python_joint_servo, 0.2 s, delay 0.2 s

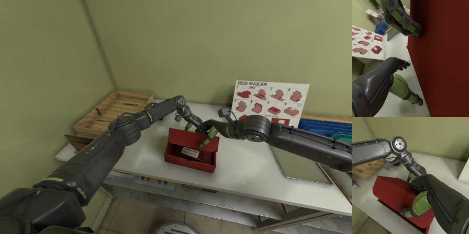R joints 82 48 -86 119 65 -47 85, 449 -28 172, -18 60 -78, 98 15 -11, 71, tips 15 4 125, 21 90 125, 3 90 125, -13 91 122, -27 90 109. L joints 73 7 -76 42 105 -70 -63, 570 -8 47, -9 0 -100, 0 100 0, 96, tips 15 12 123, 21 -105 124, 4 -106 126, -13 -107 122, -28 -103 103. Torso joints 453. Base. Camera 107 14 580, 74 14 -66, 18 -98 0
right.servo_j([1.423, 0.836, -1.509, 2.079, 1.128, -0.827, 1.481])
right.gripper.move(0.071)
right.move_thumb(0.015, 0.004, 0.125)
right.move_index(0.021, 0.090, 0.125)
right.move_middle(0.003, 0.090, 0.125)
right.move_ring(-0.013, 0.091, 0.122)
right.move_little(-0.027, 0.090, 0.109)
left.servo_j([1.278, 0.128, -1.332, 0.726, 1.841, -1.223, -1.098])
left.gripper.move(0.096)
left.move_thumb(0.015, 0.012, 0.123)
left.move_index(0.021, -0.105, 0.124)
left.move_middle(0.004, -0.106, 0.126)
left.move_ring(-0.013, -0.107, 0.122)
left.move_little(-0.028, -0.103, 0.103)
torso.move(0.453)
base.move(0.000, 0.000, 0.000)

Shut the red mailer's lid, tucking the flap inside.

right.servo_j([1.406, 0.827, -1.521, 2.140, 0.967, -0.884, 1.575])
right.gripper.move(0.068)
right.move_thumb(0.014, 0.007, 0.125)
right.move_index(0.021, 0.086, 0.125)
right.move_middle(0.004, 0.089, 0.125)
right.move_ring(-0.013, 0.089, 0.122)
right.move_little(-0.027, 0.087, 0.109)
left.servo_j([1.272, 0.168, -1.354, 0.818, 1.845, -1.199, -1.054])
left.move_index(0.021, -0.105, 0.125)
left.move_little(-0.028, -0.104, 0.102)
